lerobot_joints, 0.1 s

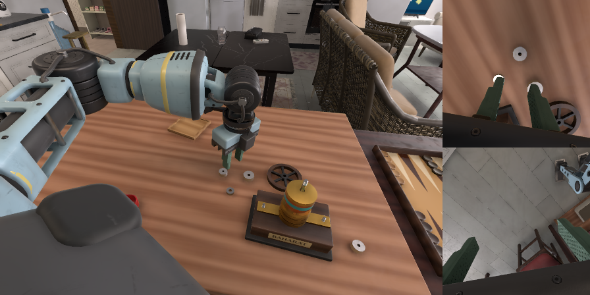R joints 137 35 55 132 63 97 7, 14 -527 1052, 0 0 -100, 0 100 0, 110. L joints 121 51 -95 105 -93 89 135, 510 281 892, 2 8 -100, 99 -15 1, 34. Torso joints 381. Base. Head 40 42. Camera 188 53 1290, 57 47 -67, 64 -77 0
{"right_j1.pos": 136.9, "right_j2.pos": 34.5, "right_j3.pos": 55.4, "right_j4.pos": 131.8, "right_j5.pos": 62.9, "right_j6.pos": 97.2, "right_j7.pos": 7.3, "right_grip.pos": 100, "left_j1.pos": 121.4, "left_j2.pos": 51.4, "left_j3.pos": -95.4, "left_j4.pos": 105.2, "left_j5.pos": -93.1, "left_j6.pos": 89.3, "left_j7.pos": 135.4, "left_grip.pos": 31, "t1.pos": 381.0, "forward.pos": 0.0, "left.pos": 0.0, "turn_left.pos": 0.0, "pan.pos": 39.7, "tilt.pos": 42.0}

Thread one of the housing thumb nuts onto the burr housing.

{"right_j1.pos": 136.8, "right_j2.pos": 34.6, "right_j3.pos": 55.5, "right_j4.pos": 131.8, "right_j5.pos": 63.0, "right_j6.pos": 97.1, "right_j7.pos": 7.4, "right_grip.pos": 100, "left_j1.pos": 117.5, "left_j2.pos": 55.7, "left_j3.pos": -95.1, "left_j4.pos": 102.6, "left_j5.pos": -93.3, "left_j6.pos": 84.3, "left_j7.pos": 138.2, "left_grip.pos": 31, "t1.pos": 381.0, "forward.pos": 0.0, "left.pos": 0.1, "turn_left.pos": 0.0, "pan.pos": 39.6, "tilt.pos": 42.0}
